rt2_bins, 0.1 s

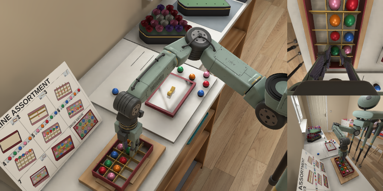R 640 297 70, 0 0 -100, 100 -2 0, 26. Base. Camera 221 900 1183, 34 -57 -75, -86 -51 0

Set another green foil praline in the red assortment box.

0 128 128 128 128 128 128 204 128 128 128
